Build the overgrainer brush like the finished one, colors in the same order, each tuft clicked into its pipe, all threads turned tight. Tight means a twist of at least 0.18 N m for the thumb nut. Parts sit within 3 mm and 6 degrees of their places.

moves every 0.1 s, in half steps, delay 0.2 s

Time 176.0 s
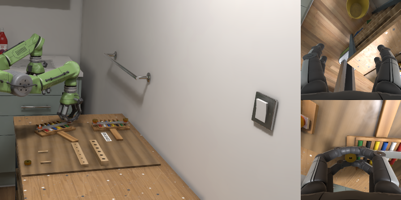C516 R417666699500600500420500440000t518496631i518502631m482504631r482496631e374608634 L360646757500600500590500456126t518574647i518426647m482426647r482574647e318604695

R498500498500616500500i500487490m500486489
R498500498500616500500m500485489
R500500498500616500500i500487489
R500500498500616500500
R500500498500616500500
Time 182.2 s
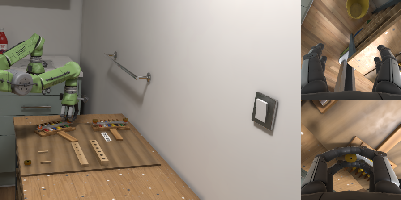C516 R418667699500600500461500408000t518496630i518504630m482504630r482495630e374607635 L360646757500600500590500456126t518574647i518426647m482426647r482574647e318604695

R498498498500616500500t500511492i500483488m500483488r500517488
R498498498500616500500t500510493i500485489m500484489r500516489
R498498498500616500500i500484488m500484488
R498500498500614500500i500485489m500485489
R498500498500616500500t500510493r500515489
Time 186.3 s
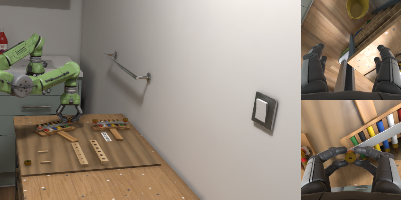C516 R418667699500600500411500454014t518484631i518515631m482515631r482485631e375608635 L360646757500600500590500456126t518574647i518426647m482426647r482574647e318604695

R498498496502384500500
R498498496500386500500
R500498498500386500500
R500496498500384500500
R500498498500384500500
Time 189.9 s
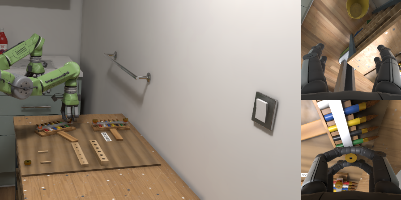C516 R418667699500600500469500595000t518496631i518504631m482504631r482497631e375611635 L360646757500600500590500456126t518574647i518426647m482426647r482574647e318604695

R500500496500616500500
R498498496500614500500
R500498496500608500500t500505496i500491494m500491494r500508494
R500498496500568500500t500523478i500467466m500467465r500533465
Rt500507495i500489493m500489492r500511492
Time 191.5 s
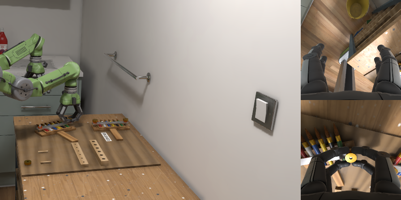C516 R418667699500600500581500559009t518487631i518512630m482512631r482487630e375612635 L360646757500600500590500456126t518574647i518426647m482426647r482574647e318604695

R498498496500388500500r500499500
R498498498500384500500
R498498498500384500500
R498498498500386500500
R498498496500384500500
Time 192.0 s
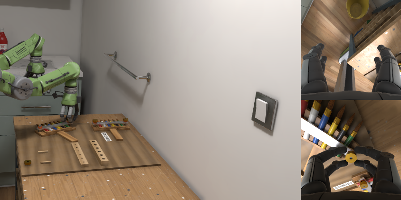C516 R418667699500600500494500600014t518485631i518515630m482515631r482485631e375611635 L360646757500600500590500456126t518574647i518426647m482426647r482574647e318604695

R498498496500384500500
R498498496500384500500
R498498496500384500500
R498498496500384500500
R500498496500386500500
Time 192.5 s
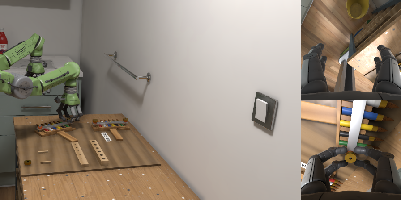C516 R418667699500600500408500539014t518485631i518515630m482515631r482485631e375610635 L360646757500600500590500456126t518574647i518426647m482426647r482574647e318604695

R500498496500384500500
R500498496502384500500
R500498496502386500500
R500498496500384500500
R500498498500384500500
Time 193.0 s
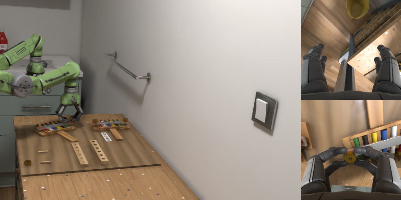C516 R418667699500600500423500436014t518485631i518515630m482515631r482485631e375608634 L360646757500600500590500456126t518574647i518426647m482426647r482574647e318604695

R498498498500386500500
R498498496502384498500
R500498496502384500500
R500498498500384500500
R500498498500392500500
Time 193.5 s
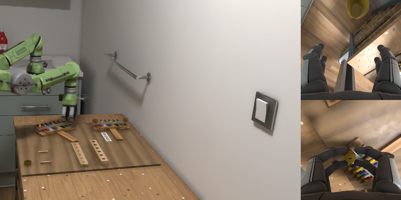C516 R418667699500600500523500403014t518485631i518515630m482515631r482485631e374605634 L360646757500600500590500456126t518574647i518426647m482426647r482574647e318604695

R500498498500434500500
R500498496500478500500
hold
hold
Rt500503500i500497500m500497500r500503500
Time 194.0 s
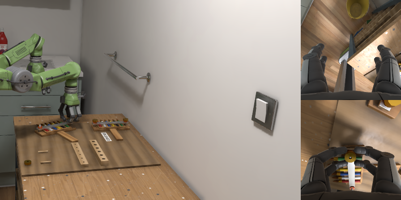C516 R418667699500600500568500427014t518485631i518515630m482515631r482485631e375603635 L360646757500600500590500456126t518574647i518426647m482426647r482574647e318604695

Rt500506500i500495500m500495500r500505500
R498498498m500495500r500505500
Rt500504500i500495500m500495500r500505500
R498498496502502500500t500504500i500495500m500495500r500505500
R498498496502510500500t500504499i500495500m500495500r500505500
R500498496500550500500t500504499i500495500m500495500r500505500
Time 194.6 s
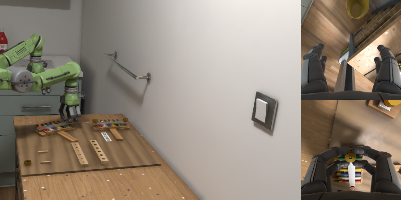C516 R418667699500600500568500427003t518491631i518510631m482510631r482490631e375604634 L360646757500600500590500456126t518574647i518426647m482426647r482574647e318604695

R498498496500594500500t500504497i500494496m500493496r500506496
R498498496500612500500t500511492i500484489m500483488r500517488
R498500496500616500500t500518486i500475479m500474478r500526478
R498498498500616500500t500522481i500470472m500469470r500531471
R498496498500616500500t500522481i500469471m500468469r500531470
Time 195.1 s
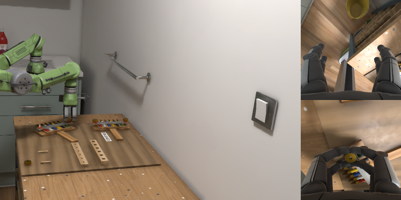C516 R418667699500600500504500400000t519494630i518505629m482505630r482495630e374606634 L360646757500600500590500456126t518574647i518426647m482426647r482574647e318604695

R498496498500616500500i500469470r500531469
R498498498500616500500t500519484i500472474m500470473r500529474
R498498498500616500500t500516487i500477480m500475480r500524480
R498498498500616500500t500514489i500480483m500478483r500521483
R498498498500614500500t500512491i500483487m500482486r500518486
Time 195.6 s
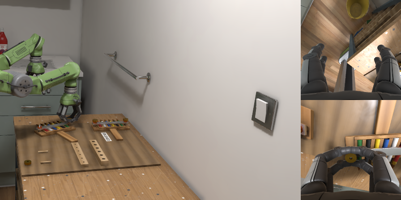C516 R418667699500600500413500451000t519496630i518503630m482505631r482496631e374609634 L360646757500600500590500456126t518574647i518426647m482426647r482574647e318604695

R498498498500616500500m500481486
R500498498500616500500i500482486
R500498498500616500500
R500498498500616500500i500483487
R500498498500616500500m500482486
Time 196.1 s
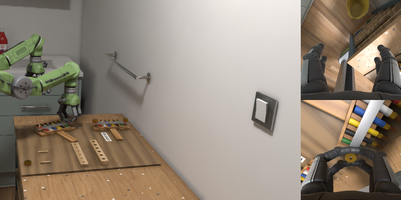C516 R418667699500600500417500556000t519496630i518503631m482504631r482496631e375610635 L360646757500600500590500456126t518574647i518426647m482426647r482574647e318604695

R500498498500616500500
R500500498500616500500
R500498496502614500500m500481486
R500498496502614500500t500513490i500481485m500480484r500519484
R500500496500616500500t500512491i500482486m500481486r500518486
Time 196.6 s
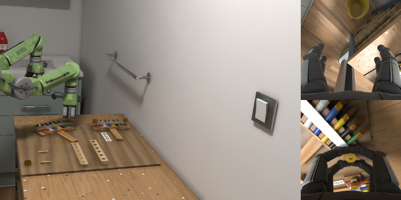C516 R418667699500600500512500599000t519496630i518503631m482504631r482496631e375611635 L360646757500600500590500456126t518574647i518426647m482426647r482574647e318604695

R500500496500608500500m500481485r500519485
R500498496500568500500
Rt500513491
Rt500512491i500483487m500482486r500517486
Rt500509494i500486490m500485490r500514490
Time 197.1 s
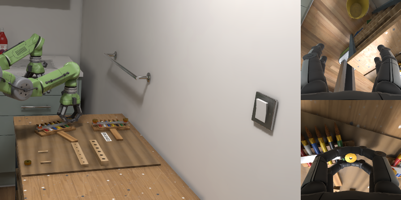C516 R418667699500600500583500556000t519496630i518503631m482505631r482496631e375612635 L360646757500600500590500456126t518574647i518426647m482426647r482574647e318604695

Rt500508495i500489492m500488492r500512492
Rt500503496i500494494m500493494r500507494
Rt500495499i500504498m500503498r500497498
Rt500490500i500511500m500510499r500490499
R498498498502490500500t500490501r500489500
R498496498502450500500t500493501i500510502m500509501r500490502
R498498496500408500500i500505501m500504501r500495501
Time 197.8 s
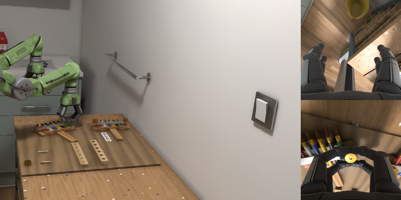C516 R418667699500600500582500557004t519489630i518509630m482509630r482491629e375612635 L360646757500600500590500456126t518574647i518426647m482426647r482574647e318604695

R498498498500388500500i500502500
R498498498500384500500r500501500
R498498496500384500500i500499500r500501500
R498498496500384500500
R498500496500384500500
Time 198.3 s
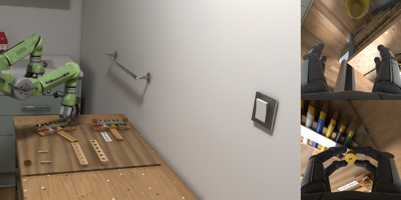C516 R418667699500600500505500600015t519485631i518516631m482515631r482485631e375611635 L360646757500600500590500456126t518574647i518426647m482426647r482574647e318604695

R498498498500384498500
R498496498500384498500
R498498496500384500500
R498500496500384500500
R500498496500384500500
